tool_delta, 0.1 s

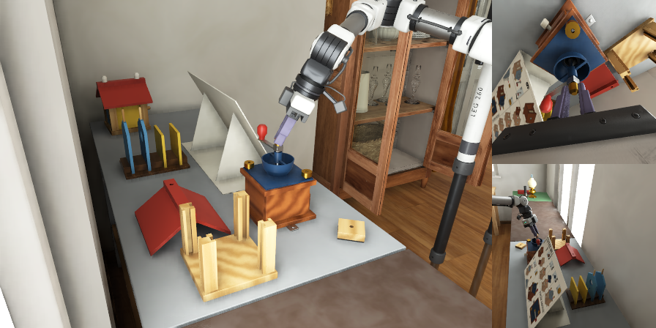R 81 326 847, -43 90 4, -10 0 -100, 17. Base. Camera 1288, 0 42 91, 100 0 0

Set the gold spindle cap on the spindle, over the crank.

R500500502500500500483 B500500500
